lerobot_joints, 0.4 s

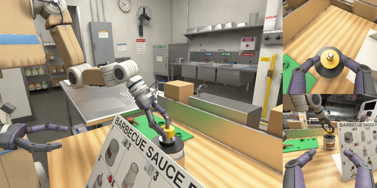R joints 1 -5 -39 77 -21 -4 83, 337 152 203, 47 86 -20, 88 -48 0, 75, tips 0 -46 146, 0 45 146. L joints 9 9 10 93 1 -66 105, 487 435 172, 56 22 -80, 42 -90 4, 53, tips 0 35 146, 0 -34 147. Torso joints 745. Camera 806 59 436, -73 63 -28, 66 75 -5
{"right_j1.pos": 0.6, "right_j2.pos": -5.2, "right_j3.pos": -39.1, "right_j4.pos": 77.0, "right_j5.pos": -20.9, "right_j6.pos": -4.4, "right_j7.pos": 83.0, "right_grip.pos": 59, "right_thumb_x.pos": 0.0, "right_thumb_y.pos": -46.0, "right_thumb_z.pos": 146.2, "right_index_x.pos": 0.0, "right_index_y.pos": 45.2, "right_index_z.pos": 146.4, "left_j1.pos": 8.5, "left_j2.pos": 8.9, "left_j3.pos": 10.1, "left_j4.pos": 92.8, "left_j5.pos": 1.4, "left_j6.pos": -66.3, "left_j7.pos": 105.5, "left_grip.pos": 42, "left_thumb_x.pos": 0.0, "left_thumb_y.pos": 35.1, "left_thumb_z.pos": 145.8, "left_index_x.pos": 0.0, "left_index_y.pos": -34.1, "left_index_z.pos": 146.6, "t1.pos": 744.6}

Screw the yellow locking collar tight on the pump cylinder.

{"right_j1.pos": 0.5, "right_j2.pos": -5.2, "right_j3.pos": -39.1, "right_j4.pos": 77.1, "right_j5.pos": -20.8, "right_j6.pos": -4.4, "right_j7.pos": 82.9, "right_grip.pos": 59, "right_thumb_x.pos": 0.0, "right_thumb_y.pos": -46.5, "right_thumb_z.pos": 146.2, "right_index_x.pos": 0.0, "right_index_y.pos": 45.2, "right_index_z.pos": 146.1, "left_j1.pos": 24.6, "left_j2.pos": 10.2, "left_j3.pos": 6.8, "left_j4.pos": 78.1, "left_j5.pos": 12.5, "left_j6.pos": -86.8, "left_j7.pos": 113.7, "left_grip.pos": 49, "left_thumb_x.pos": 0.0, "left_thumb_y.pos": 40.0, "left_thumb_z.pos": 145.8, "left_index_x.pos": 0.0, "left_index_y.pos": -39.3, "left_index_z.pos": 146.6, "t1.pos": 744.6}
